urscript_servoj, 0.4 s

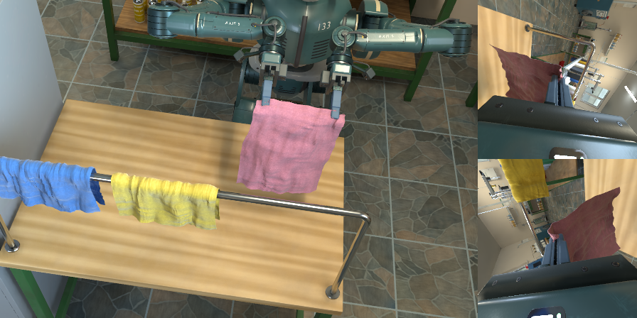R joints 118 34 -86 122 54 -91 -3, 494 -87 1177, 91 1 -42, -42 0 -91, 2. L joints 129 35 -99 123 59 -83 1, 491 92 1170, 90 0 -43, 43 -1 90, 2. Torso joints 334. Base. Camera 1479 -118 2210, -61 -1 -79, -11 99 7
servoj([2.0530, 0.5973, -1.5054, 2.1363, 0.9462, -1.5900, -0.0582]) # right
rq_move(250) # right
servoj([2.2529, 0.6064, -1.7244, 2.1537, 1.0359, -1.4440, 0.0247]) # left
rq_move(250) # left
set_torso([0.334])
set_base([0.000, 0.000, 0.0000])

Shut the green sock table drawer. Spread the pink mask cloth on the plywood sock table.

rq_move(242) # right
servoj([2.2527, 0.6062, -1.7238, 2.1529, 1.0377, -1.4441, 0.0238]) # left
rq_move(252) # left
